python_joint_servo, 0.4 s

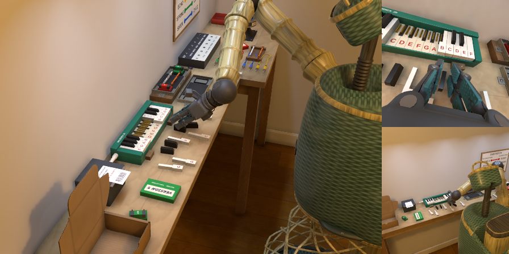R joints 122 33 63 136 58 82 116, 631 -56 47, 71 -10 -69, -14 -99 0, 21. Torso joints 471. Camera 240 1367 973, 20 -82 -54, -97 -25 3
arm.servo_j([2.130, 0.572, 1.104, 2.380, 1.020, 1.427, 2.022])
arm.gripper.move(0.021)
torso.move(0.471)

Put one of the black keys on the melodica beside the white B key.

arm.servo_j([2.130, 0.572, 1.103, 2.380, 1.019, 1.426, 2.022])
arm.gripper.move(0.007)
